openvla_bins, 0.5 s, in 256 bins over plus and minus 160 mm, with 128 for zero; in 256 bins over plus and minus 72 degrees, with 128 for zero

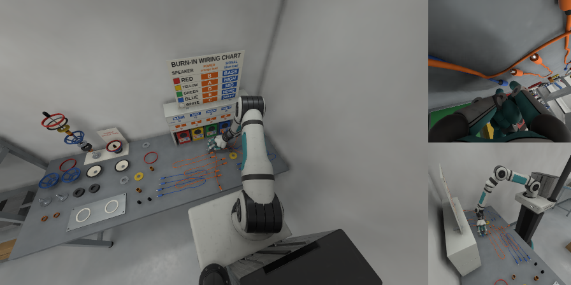R -17 47 1107, -63 50 60, -78 -34 -53, 46, tips 0 36 65, -14 13 85, 17 23 146, -17 23 147, 15 3 79. Base. Camera 919, 0 -61 -80

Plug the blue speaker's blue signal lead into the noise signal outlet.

128 130 131 128 128 128 53 128 128 128 128 128 128 123 121 127 133 121 127 128 128 128 128 128 128
